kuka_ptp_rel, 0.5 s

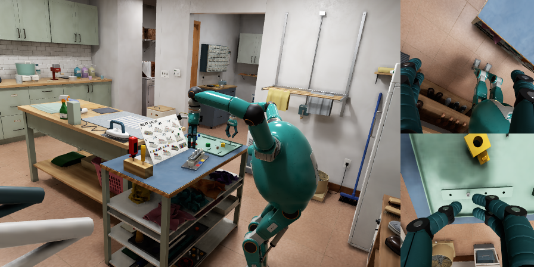R joints 86 104 -77 87 106 -77 15, 442 -558 908, 0 0 -100, 98 -22 0, 15, tips 0 -17 146, 12 15 147, -12 15 146. L joints 22 135 7 90 -45 95 -58, 398 425 1156, 0 -1 -100, 35 -94 1, 126, tips 0 75 145, 12 -74 147, -12 -74 147. Torso joints 425. Base. Camera -92 1633 1597, 33 -90 -29, -93 -37 7

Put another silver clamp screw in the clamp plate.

R: PTP_REL {A1 -1.55, A2 -0.74, A3 -0.64, A4 -0.07, A5 -0.13, A6 2.29, A7 0.03}
R: GRIP(14.9)
